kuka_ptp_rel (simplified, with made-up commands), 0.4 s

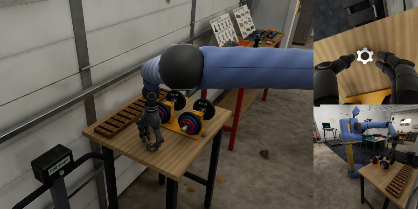R joints 96 23 111 99 65 3 -120, 398 -845 40, 0 0 -100, -2 -100 0, 59, tips 0 -42 176, 15 40 178, -15 40 178. Torso joints 739. Base. Camera 985 -24 831, -52 -69 -50, -80 60 1

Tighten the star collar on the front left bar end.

PTP_REL {A1 -0.03, A2 0.32, A3 1.13, A4 -0.20, A5 -1.14, A6 -0.14, A7 -0.06}
GRIP(48.1)
SET_thumb({thumb_x 0.0, thumb_y 5.1, thumb_z 0.0})
SET_index({index_x 0.0, index_y -6.1, index_z 0.1})
SET_middle({middle_x 0.0, middle_y -5.1, middle_z 0.1})
SET_torso({t1 -4.3})
